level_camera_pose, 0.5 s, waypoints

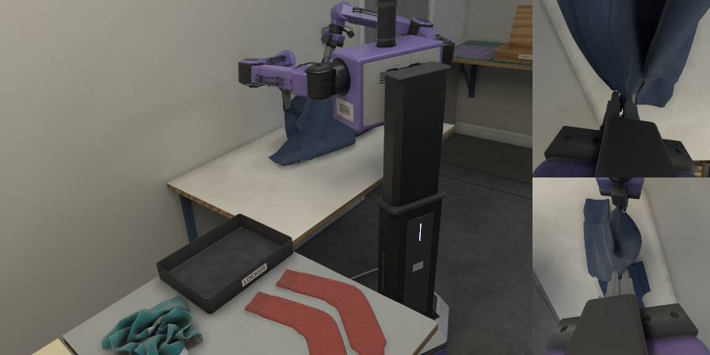R 218 521 2076, -35 94 -6, -58 -16 80, 4. L 26 687 2006, -3 99 13, 32 13 -94, 11. Base. Camera 900, -5 46 89, 100 10 0
R555630769465594494442484580004 L507672752497599513532513406011 B500500500

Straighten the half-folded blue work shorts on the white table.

R557613760466590527457459581000 L493631734485592537534539415000
